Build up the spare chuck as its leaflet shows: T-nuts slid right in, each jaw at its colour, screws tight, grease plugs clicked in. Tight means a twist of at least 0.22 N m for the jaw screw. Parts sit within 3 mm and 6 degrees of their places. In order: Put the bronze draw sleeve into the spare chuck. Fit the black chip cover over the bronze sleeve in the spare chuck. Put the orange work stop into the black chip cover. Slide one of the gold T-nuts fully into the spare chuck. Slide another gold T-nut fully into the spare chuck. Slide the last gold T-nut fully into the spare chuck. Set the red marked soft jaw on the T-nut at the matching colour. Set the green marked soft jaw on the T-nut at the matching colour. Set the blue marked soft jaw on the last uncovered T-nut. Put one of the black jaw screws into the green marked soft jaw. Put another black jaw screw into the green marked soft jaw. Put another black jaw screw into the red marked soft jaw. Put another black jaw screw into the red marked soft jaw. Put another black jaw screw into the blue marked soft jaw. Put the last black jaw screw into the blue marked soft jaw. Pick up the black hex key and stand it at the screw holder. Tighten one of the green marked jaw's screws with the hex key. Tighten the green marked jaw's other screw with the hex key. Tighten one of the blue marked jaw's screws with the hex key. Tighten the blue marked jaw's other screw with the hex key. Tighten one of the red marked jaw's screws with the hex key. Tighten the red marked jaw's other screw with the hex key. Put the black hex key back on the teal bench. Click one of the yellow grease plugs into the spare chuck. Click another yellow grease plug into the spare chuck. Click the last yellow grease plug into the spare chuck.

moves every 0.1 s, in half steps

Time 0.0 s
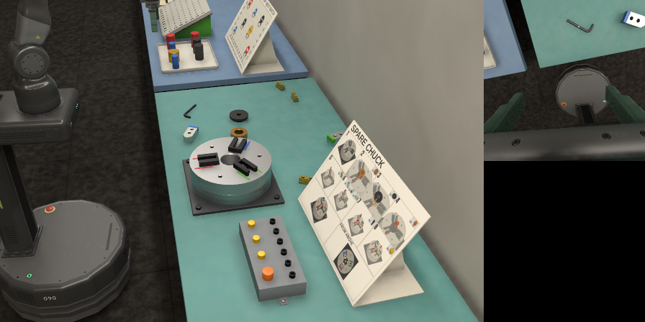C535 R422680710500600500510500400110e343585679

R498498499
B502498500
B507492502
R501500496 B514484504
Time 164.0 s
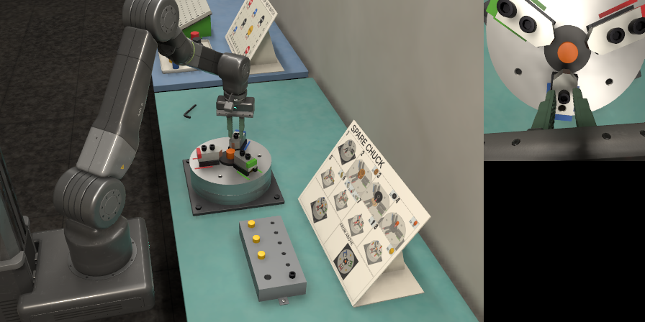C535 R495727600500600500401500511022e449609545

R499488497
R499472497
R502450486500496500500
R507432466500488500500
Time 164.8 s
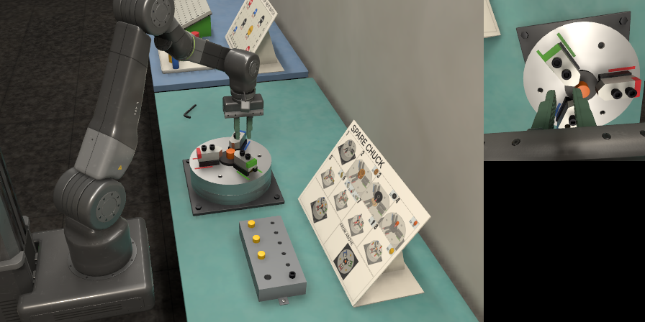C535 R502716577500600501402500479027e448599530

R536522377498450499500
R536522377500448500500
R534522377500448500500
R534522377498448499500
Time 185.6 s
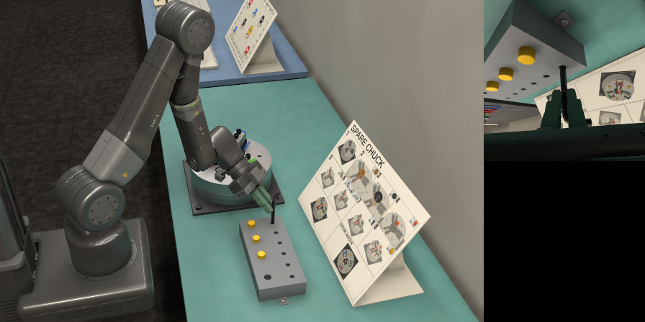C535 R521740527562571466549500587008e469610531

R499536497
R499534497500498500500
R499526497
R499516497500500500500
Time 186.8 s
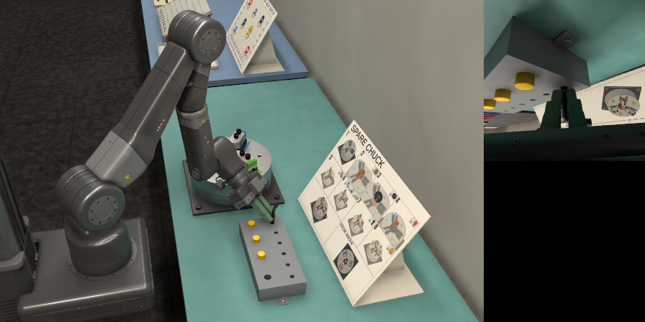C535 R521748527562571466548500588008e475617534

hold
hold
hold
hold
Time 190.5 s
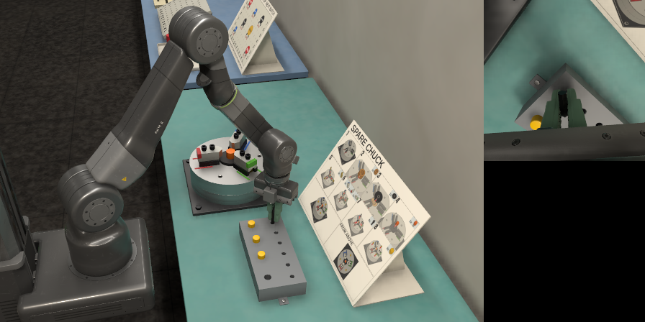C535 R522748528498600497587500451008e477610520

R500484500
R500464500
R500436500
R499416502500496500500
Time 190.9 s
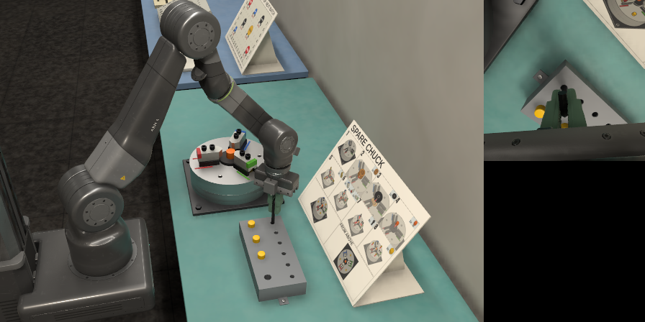C535 R523739528498600497587500451008e473606517

R491414516500484500500
R480424535502468501500
R467434561502446501500
R459440579502430501500
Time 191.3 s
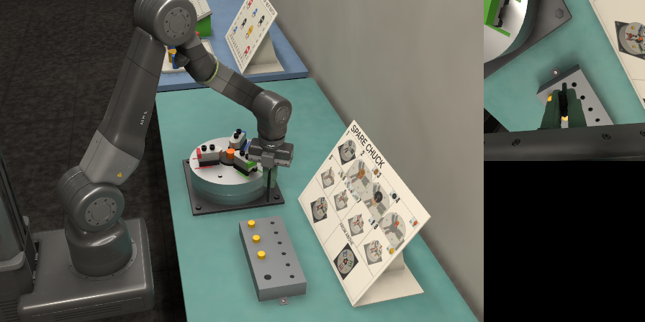C535 R518723538499600497598500481008e461598514

R454444590502424501500
R453444592504422501500
R454444590504420501500
R452442587504420501500
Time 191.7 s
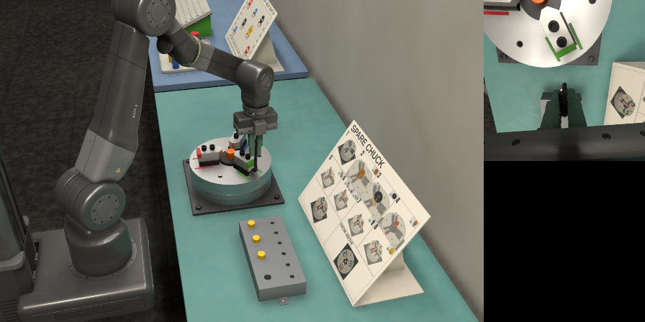C535 R508711558500600499592501539008e450594518

R455444586502424501500
R459450581502428501500
R465466567502440501500
R474482548502456501500
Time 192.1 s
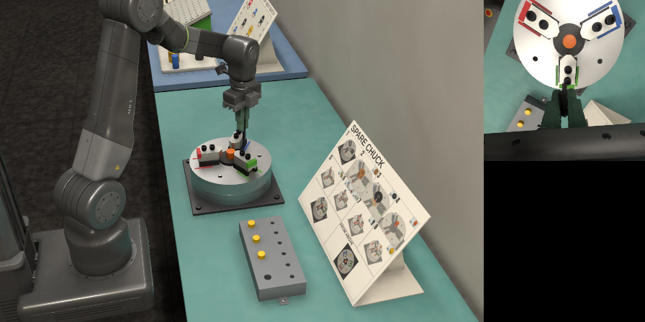C535 R500702575500600499562500578008e444593521

R485504527502474501500
R492518510
R497516501502498501500
hold
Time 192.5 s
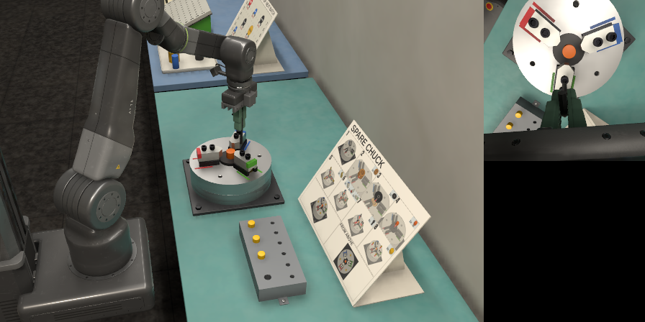C535 R498705578500600500556500583008e444594523

hold
hold
R499502497501510498500
R501508498501522498500
R501516496500538500500
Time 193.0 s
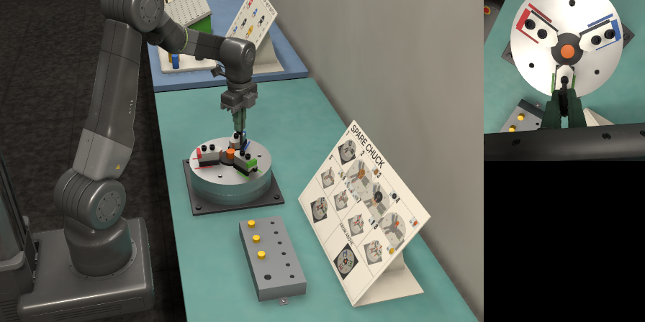C535 R498706578501600500562499578008e444595524

R503522497500552500500
R503522497500550500500
R503516497500538500500
R501512498500522500500
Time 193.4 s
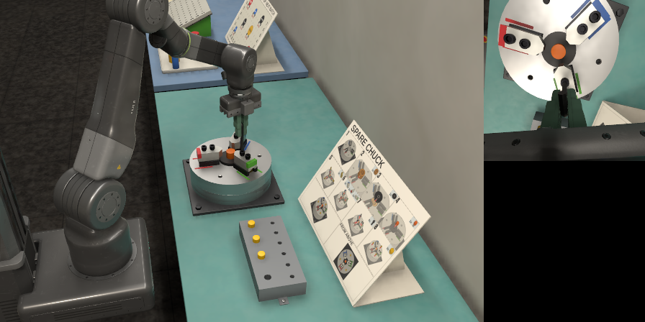C535 R499711578500600500585500553008e446596526

R499510497
R499506497501502498500
R499504497
R499502497500500500500
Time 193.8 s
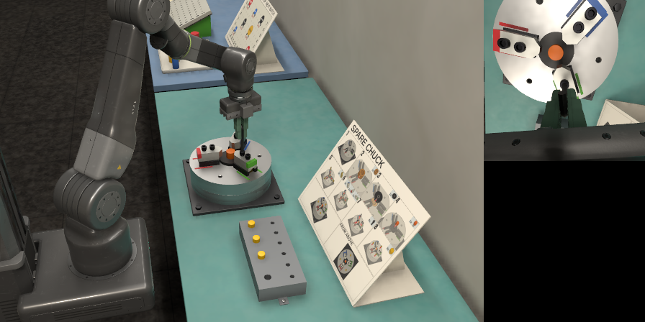C535 R499713578501600500587499549008e446597527

hold
hold
hold
R499498497500514500532
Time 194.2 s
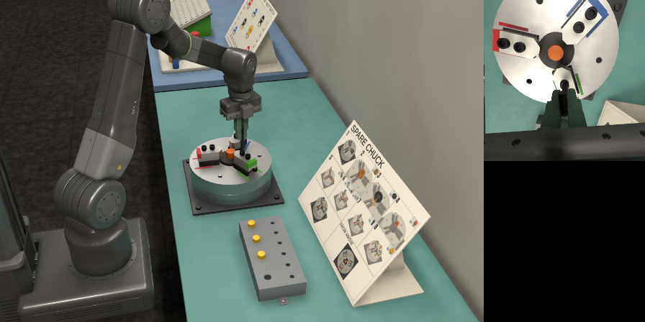C535 R499713578501600500587499549008e446597527

R500498500502530501500
R500498500502536501500
R500498500500536500500
R501498498500536500500
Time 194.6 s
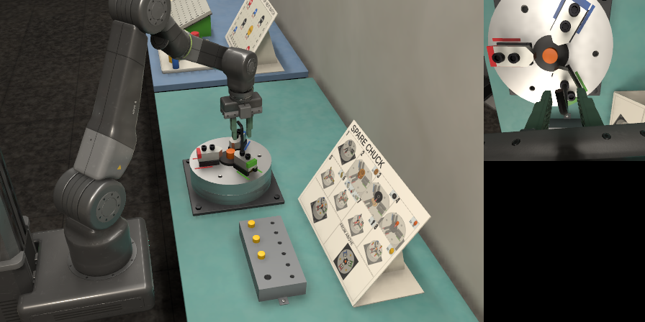C535 R500713578501600500596499527040e447597527

R504498501500536500500
R515498518500526500500
R529498535500514500500
R544500525500510500500
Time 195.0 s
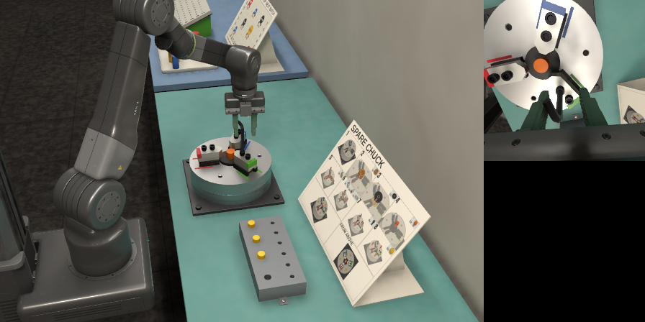C535 R503713582501600500600500507040e449600530

R554500503502510501500
R551498475502508501500
R538498454500508500500
R513498441500510500500
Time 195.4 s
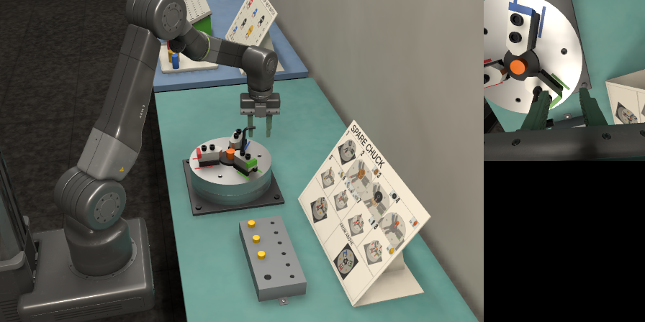C535 R514713579500600500600500501040e455602530

R488498439500510500500
R463498452501510498500
R446500472501508498500
R441498500500508500500
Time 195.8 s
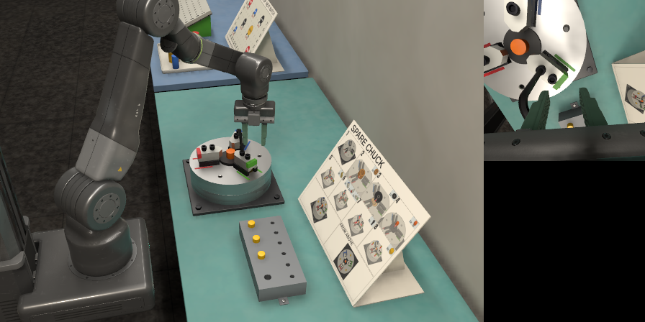C535 R507713569501600500600499493040e450597524

R448498523500510500500
R467500542500510500500
R491500552499510502500
R520500549499510502500
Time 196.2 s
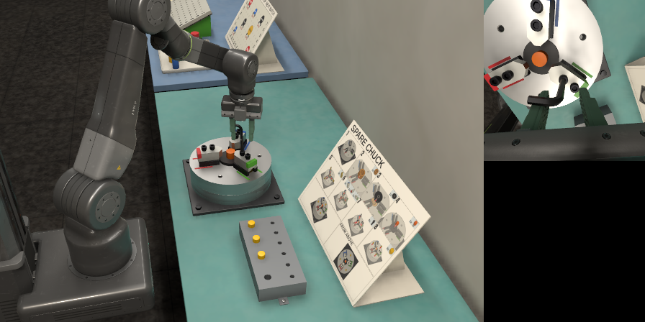C535 R501713577500600500599500486040e447597527

R541498537500508500500
R552498509500508500500
R554500484502510501500
R543498459503510499500
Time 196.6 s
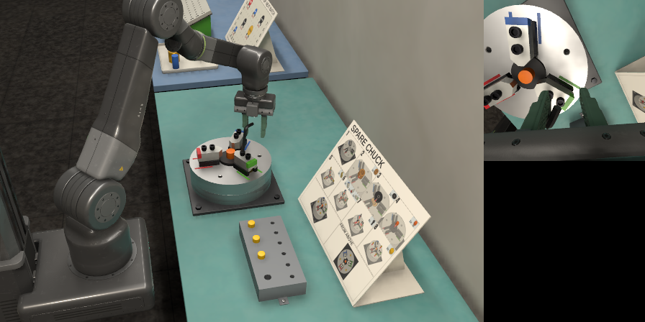C535 R511713580500600500598500479040e453602531

R524498445501510498500
R495498439500510500500
R472498444500508500500
R451498465500508500500
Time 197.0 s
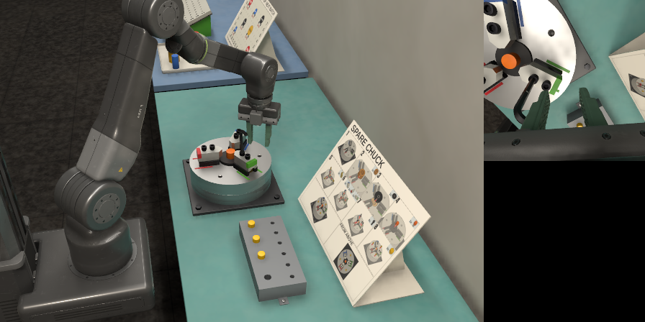C535 R511714569500600500596500472040e453598524

R441498489500510500500
R446500516500510500500
R458500537500510500500
R481500551500508500500
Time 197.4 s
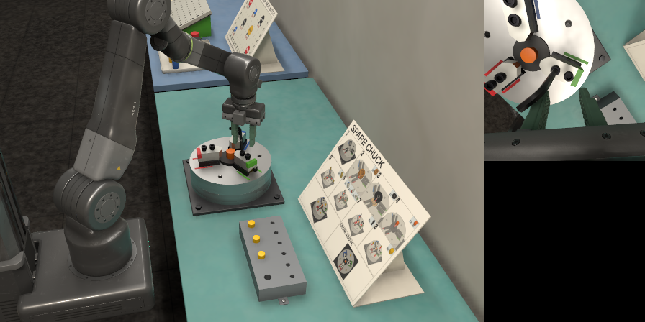C535 R501714571500600500594500465040e447596524

R508500553500508500500
R534500538500510500500
R550498521500510500500
R555498493500510500500
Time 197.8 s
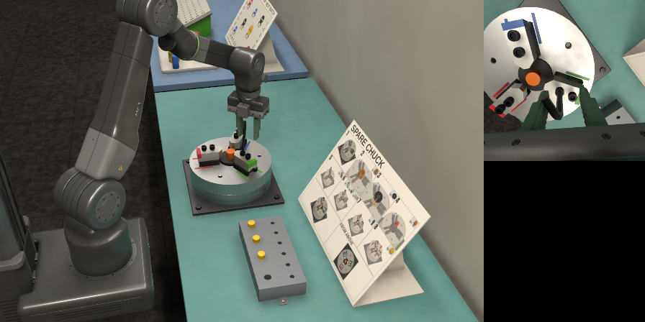C535 R506714580500600500591500459040e451600530

R549500468500510500500
R530498449502508501500
R505498439502508501500
R477498442501510498500
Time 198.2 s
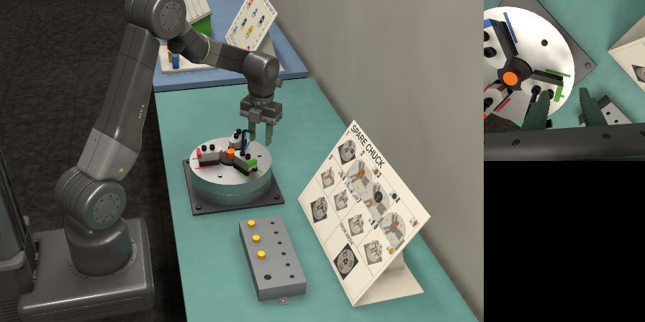C535 R513714571499600500588501452040e454599526

R456498456499510497500
R443498481500510500500
R441500506500510500500
R454500531500508500500
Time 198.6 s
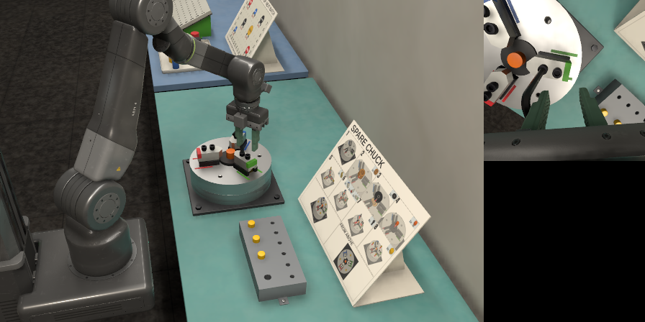C535 R502714567500600500584500446040e448595522

R472498548500508500500
R500500552499510502500
R524500548500510500500
R546500528500510500500
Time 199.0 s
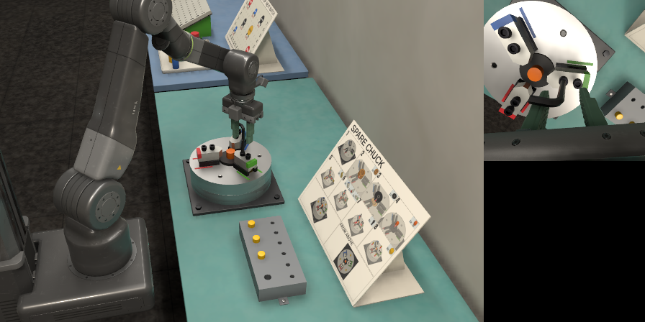C535 R502714577500600500580499440040e448598528

R550498508500508500500
R522498497499506502500
R485500495497502503500
R466498495494500504500
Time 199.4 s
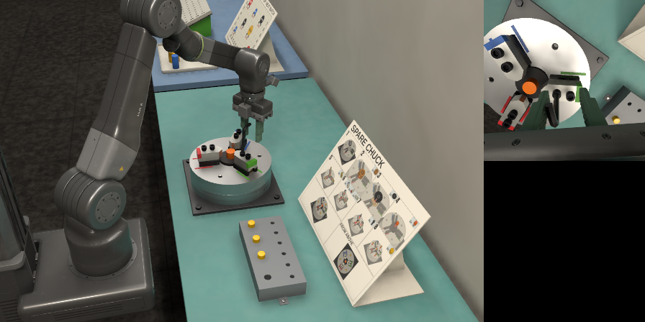C535 R506714578499600498577500437040e451600530

R466498495494500504500
R480498496
hold
hold
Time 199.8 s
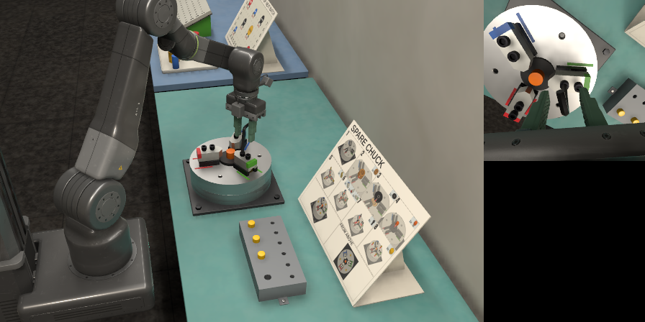C535 R502714578497600496577500437040e450600530

hold
R498500499500500500460
hold
R499498497
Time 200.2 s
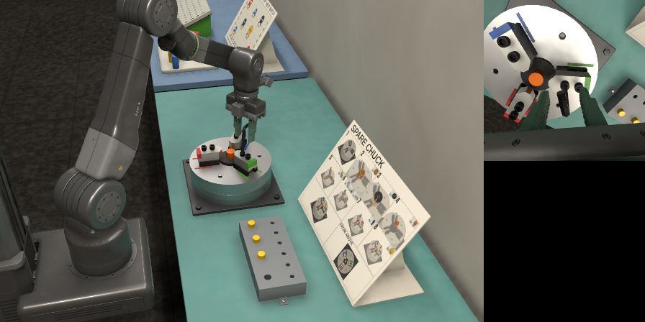C535 R502714578497600495577500437036e450600530

hold
hold
hold
R497498495503524497500
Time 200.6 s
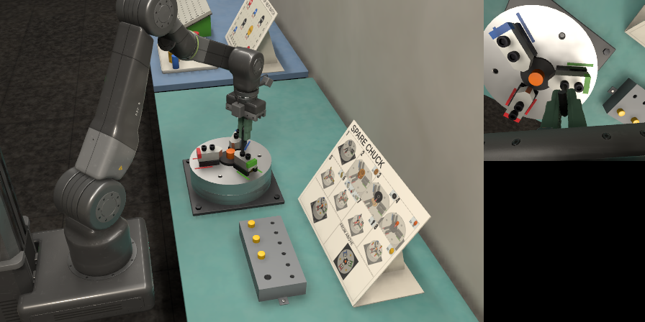C535 R502714578497600496576500435008e450600530

R497498491507568492500
R497496489507600492500
R499496489503610497500
R499498491500610500500
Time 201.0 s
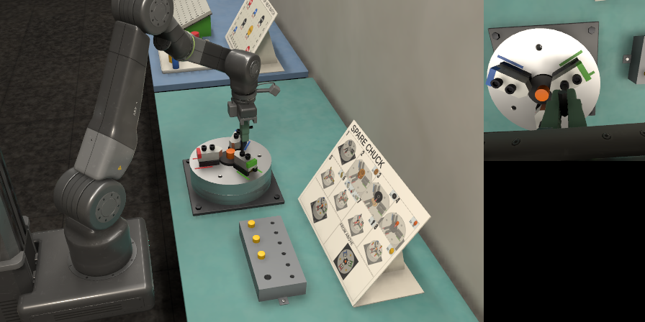C535 R502714577500600500514500401008e448598527

R499498491500610500500
R497498491500610500500
R496498492502612501500
R494498492500612500500
